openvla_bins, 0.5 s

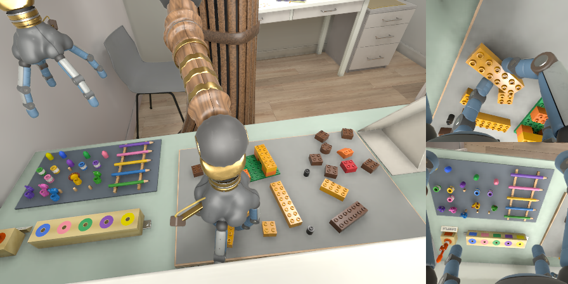R -409 -147 656, 9 70 71, 82 35 -45, 195, tips 0 -110 179, 109 0 179, 0 109 179, -109 0 179. L 37 197 554, 9 71 70, -98 -7 20, 26, tips 0 23 179, 142 0 161, 0 -22 179, -144 0 160. Base. Camera 595, -9 -70 -71

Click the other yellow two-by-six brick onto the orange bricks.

128 127 128 128 128 128 255 128 128 128 128 128 128 128 128 128 128 128 128 141 71 162 124 98 99 13 128 122 124 118 128 135 128 135 122 137 128 134 128 128 128
